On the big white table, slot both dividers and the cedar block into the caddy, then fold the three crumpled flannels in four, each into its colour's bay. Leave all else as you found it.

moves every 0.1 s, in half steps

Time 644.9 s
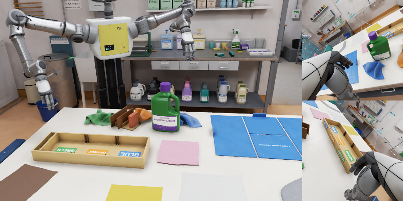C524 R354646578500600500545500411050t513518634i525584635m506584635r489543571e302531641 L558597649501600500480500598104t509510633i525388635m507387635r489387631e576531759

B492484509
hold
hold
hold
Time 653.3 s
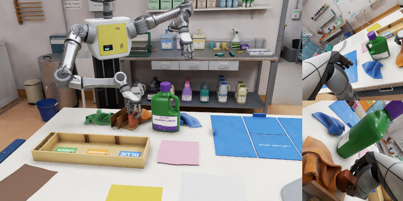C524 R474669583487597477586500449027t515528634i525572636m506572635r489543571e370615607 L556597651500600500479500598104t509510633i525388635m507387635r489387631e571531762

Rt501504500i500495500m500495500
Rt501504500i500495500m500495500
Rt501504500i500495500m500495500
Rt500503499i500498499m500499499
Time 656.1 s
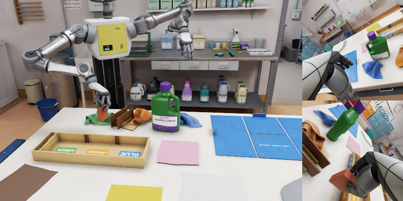C524 R431646561491597475593499463019t516532634i526567635m507567635r489547560e330586606 L556597651500600500479500598104t509510633i525388635m507387635r489387631e571531762

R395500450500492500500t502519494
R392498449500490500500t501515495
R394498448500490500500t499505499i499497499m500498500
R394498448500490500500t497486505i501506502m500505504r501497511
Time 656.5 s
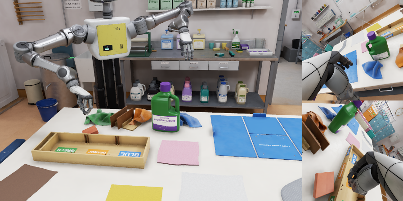C524 R409646550493597475595499469000t518548630i524559633m507558632r489547560e317574612 L556597651500600500479500598104t509510633i525388635m507387635r489387631e571531762

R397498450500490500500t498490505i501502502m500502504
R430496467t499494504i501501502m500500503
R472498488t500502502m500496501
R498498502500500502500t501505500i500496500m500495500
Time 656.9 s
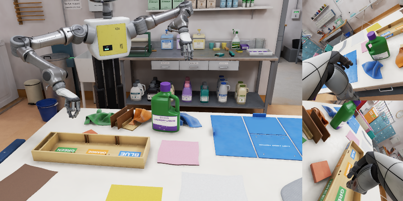C524 R397646544494597475596499473004t517539635i525561635m507559636r490544571e312565615 L556597651500600500479500598104t509510633i525388635m507387635r489387631e571531762

R503498504t501506500i500495500
R500498502500500500500t501504500i500497500m500500499
R501500504498502500500t499496500i500504500m500507500
R503504508496504503500t499491500i500509500m500511500
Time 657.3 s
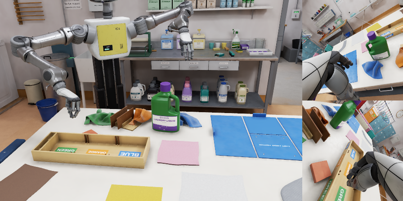C524 R397646544493596474596500472001t517542635i525559635m507560635r490544571e312566615 L556597651500600500479500598104t509510633i525388635m507387635r489387631e571531762

R510512514493508505500t498488499i500512500m500512500
R517516517491512506500t498488500i500512500m500512500
R520522521487514506500t498488500i500512500m500511500
R522524523485516509500t498489500i500511500m500511500
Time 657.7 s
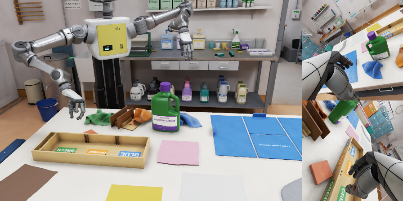C524 R401650547486594468593502464031t515527634i526574635m507574635r490544571e312573616 L556597651500600500479500598104t509510633i525388635m507387635r489387631e571531762

R524526524483516509500t498489500i500511500m500511500
R524524524483516509500t498489500i500511500m500511500
R524524524485516509500t498488500i500511500m500511500
R524526524486518510500t498488499i500511500m500511500
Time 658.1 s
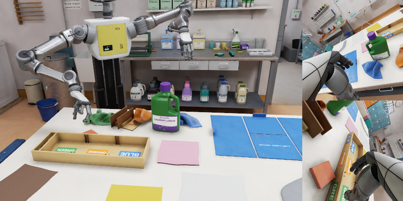C524 R405654551477590462589503454055t513516634i526586635m507586635r490544571e315587616 L556597651500600500479500598104t509510633i525388635m507387635r489387631e571531762

R524526522484518511500t498489499i500511500m500511500
R524526522484516511500t498489499i500511500m500511500
R522524523485516509500t498489500i500511500m500511500
R524524524485516509500m500508500
